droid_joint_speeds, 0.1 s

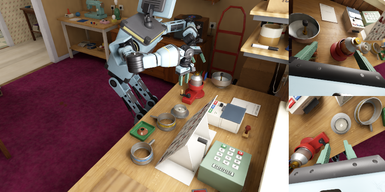R joints 138 53 -101 105 102 -91 79, 497 -280 990, 0 0 -100, -47 -88 0, 40. L joints 122 53 -98 132 45 -47 76, 505 98 972, 61 -52 -60, -48 -84 25, 110. Torso joints 387. Base. Camera 790 -1383 1687, -38 72 -58, 90 44 -3

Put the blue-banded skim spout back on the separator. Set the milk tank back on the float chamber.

[-0.14, 0.55, 0.06, -0.04, -0.15, -0.15, -1.70, 0.64, 0.28, -0.34, 0.16, -0.49, 1.01, -0.84, 0.44, 0.00, 0.000, 0.000, 0.000, 0.00]
